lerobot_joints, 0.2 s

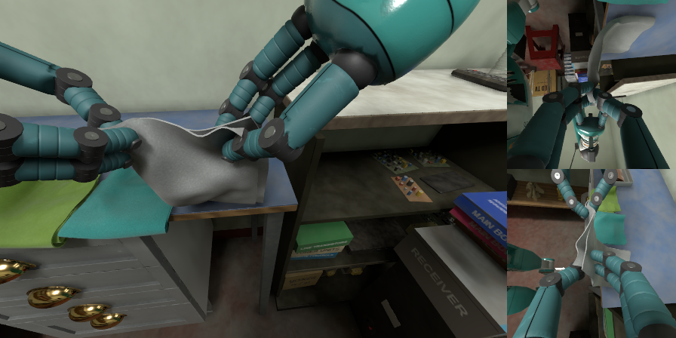R joints 36 27 -22 133 66 -95 68, 326 -9 975, 10 67 -73, 99 1 15, 0, tips 0 -8 147, 12 7 148, -12 9 148. L joints 70 84 -77 137 107 -24 -134, 321 86 983, 10 -79 -61, 99 1 16, 0, tips 0 6 146, 12 -5 148, -12 -4 147. Torso joints 487. Base. Head -6 40. Camera 193 -8 1053, 76 -8 -64, -10 -100 0
{"right_j1.pos": 35.8, "right_j2.pos": 26.9, "right_j3.pos": -21.6, "right_j4.pos": 133.5, "right_j5.pos": 65.7, "right_j6.pos": -94.7, "right_j7.pos": 67.9, "right_grip.pos": 0, "right_thumb_x.pos": 0.0, "right_thumb_y.pos": -8.1, "right_thumb_z.pos": 146.7, "right_index_x.pos": 11.5, "right_index_y.pos": 6.5, "right_index_z.pos": 147.7, "right_middle_x.pos": -11.5, "right_middle_y.pos": 8.6, "right_middle_z.pos": 147.6, "left_j1.pos": 69.6, "left_j2.pos": 84.5, "left_j3.pos": -76.5, "left_j4.pos": 136.8, "left_j5.pos": 106.9, "left_j6.pos": -23.8, "left_j7.pos": -134.0, "left_grip.pos": 0, "left_thumb_x.pos": 0.0, "left_thumb_y.pos": 6.2, "left_thumb_z.pos": 146.5, "left_index_x.pos": 11.5, "left_index_y.pos": -5.2, "left_index_z.pos": 147.6, "left_middle_x.pos": -11.5, "left_middle_y.pos": -3.8, "left_middle_z.pos": 147.3, "t1.pos": 486.7, "forward.pos": 0.0, "left.pos": 0.0, "turn_left.pos": 0.0, "pan.pos": -5.7, "tilt.pos": 40.0}

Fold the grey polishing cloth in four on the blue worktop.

{"right_j1.pos": 33.5, "right_j2.pos": 27.3, "right_j3.pos": -22.7, "right_j4.pos": 133.9, "right_j5.pos": 63.8, "right_j6.pos": -93.1, "right_j7.pos": 66.0, "right_grip.pos": 0, "right_thumb_x.pos": 0.0, "right_thumb_y.pos": 17.0, "right_thumb_z.pos": 132.2, "right_index_x.pos": 11.5, "right_index_y.pos": -14.0, "right_index_z.pos": 138.1, "right_middle_x.pos": -11.5, "right_middle_y.pos": -11.1, "right_middle_z.pos": 138.1, "left_j1.pos": 68.1, "left_j2.pos": 83.7, "left_j3.pos": -77.8, "left_j4.pos": 136.7, "left_j5.pos": 103.4, "left_j6.pos": -22.1, "left_j7.pos": -133.5, "left_grip.pos": 0, "left_thumb_x.pos": 0.0, "left_thumb_y.pos": -18.0, "left_thumb_z.pos": 132.8, "left_index_x.pos": 11.5, "left_index_y.pos": 14.2, "left_index_z.pos": 137.8, "left_middle_x.pos": -11.5, "left_middle_y.pos": 14.4, "left_middle_z.pos": 137.8, "t1.pos": 486.7, "forward.pos": 0.0, "left.pos": 0.1, "turn_left.pos": 0.0, "pan.pos": -5.7, "tilt.pos": 40.0}
